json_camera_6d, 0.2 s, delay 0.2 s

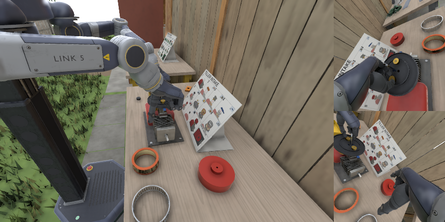R -3 7 494, -1 83 56, 80 -33 50, 71, tips 15 -12 123, 15 104 124, 6 44 74, -10 40 66, -21 39 61. L -35 -99 823, -1 83 56, -77 -36 53, 5, tips 15 -34 123, 15 -64 126, 6 -44 73, -10 -40 65, -21 -39 58. Base. Camera 606, 1 -83 -56
{"right": {"position": [-0.003, 0.007, 0.494], "rotation": [-0.601, -0.459, 0.654, 0.799, -0.330, 0.503], "gripper": 0.071, "thumb": [0.015, -0.012, 0.123], "index": [0.015, 0.104, 0.124], "middle": [0.006, 0.044, 0.074], "ring": [-0.010, 0.040, 0.066], "little": [-0.021, 0.039, 0.061]}, "left": {"position": [-0.035, -0.099, 0.823], "rotation": [-0.639, 0.426, -0.641, -0.769, -0.363, 0.526], "gripper": 0.005, "thumb": [0.015, -0.034, 0.123], "index": [0.015, -0.064, 0.126], "middle": [0.006, -0.044, 0.073], "ring": [-0.010, -0.040, 0.065], "little": [-0.021, -0.039, 0.058]}, "base": [0.000, 0.000, 0.000]}

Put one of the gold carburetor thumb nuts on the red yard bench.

{"right": {"position": [-0.003, 0.007, 0.494], "rotation": [-0.601, -0.459, 0.654, 0.799, -0.330, 0.503], "gripper": 0.041, "thumb": [0.015, 0.012, 0.124], "index": [0.015, 0.089, 0.125], "middle": [0.006, 0.043, 0.074], "ring": [-0.010, 0.040, 0.066], "little": [-0.021, 0.039, 0.059]}, "left": {"position": [-0.035, -0.096, 0.829], "rotation": [-0.279, 0.536, -0.797, -0.960, -0.169, 0.222], "gripper": 0.011, "thumb": [0.014, -0.027, 0.125], "index": [0.015, -0.063, 0.126], "middle": [0.006, -0.044, 0.073], "ring": [-0.010, -0.040, 0.065], "little": [-0.021, -0.039, 0.058]}, "base": [0.000, 0.000, 0.000]}
